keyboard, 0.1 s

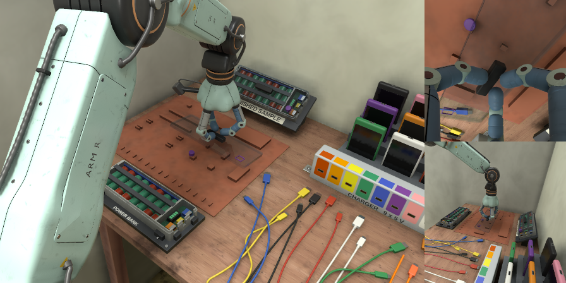R 31 556 730, 0 100 0, 63 0 78, 15, tips 0 -18 133, 11 8 131, -12 8 131. Camera 608, 2 62 78, 100 -4 0

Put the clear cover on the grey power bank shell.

> a14 f1 s16 x15
